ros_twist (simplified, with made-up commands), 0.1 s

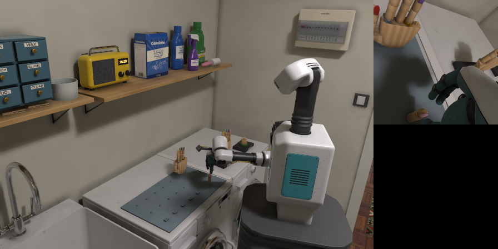R 342 -476 954, 0 0 -100, 37 -93 0, 29, tips 15 25 124, 24 69 125, 6 69 125, -10 41 66, -21 39 60. Base. Camera 141 981 1761, 21 -91 -35, -97 -24 3

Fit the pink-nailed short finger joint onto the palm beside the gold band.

twist: {linear: {x: -0.002, y: 0.001, z: -0.134}, angular: {x: 0.00, y: 0.00, z: -0.03}}
gripper: {position: 0.029}
thumb: {thumb_x: 0.000, thumb_y: 0.000, thumb_z: 0.000}
index: {index_x: 0.000, index_y: 0.000, index_z: 0.000}
middle: {middle_x: 0.000, middle_y: 0.000, middle_z: 0.000}
ring: {ring_x: 0.000, ring_y: 0.000, ring_z: 0.000}
little: {little_x: 0.000, little_y: 0.000, little_z: 0.000}
cmd_vel: {linear: {x: 0.000, y: 0.000}, angular: {z: 0.00}}
